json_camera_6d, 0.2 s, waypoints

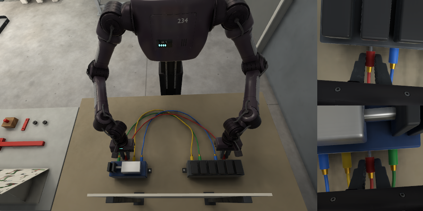R -169 269 864, 6 77 63, -100 4 4, 14. L 330 255 837, 5 77 63, -100 2 6, 14. Base. Camera 922, -6 -50 -86
{"right": {"position": [-0.169, 0.269, 0.864], "rotation": [-0.003, 0.635, -0.772, -0.998, 0.044, 0.041], "gripper": 0.014}, "left": {"position": [0.330, 0.255, 0.837], "rotation": [-0.031, 0.635, -0.772, -0.998, 0.022, 0.058], "gripper": 0.014}, "base": [0.000, 0.000, 0.000]}

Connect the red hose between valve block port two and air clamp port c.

{"right": {"position": [-0.170, 0.283, 0.855], "rotation": [-0.012, 0.621, -0.783, -0.998, 0.043, 0.049], "gripper": 0.000}, "left": {"position": [0.330, 0.267, 0.829], "rotation": [-0.024, 0.614, -0.789, -0.998, 0.034, 0.057], "gripper": 0.000}, "base": [0.001, 0.000, 0.000]}
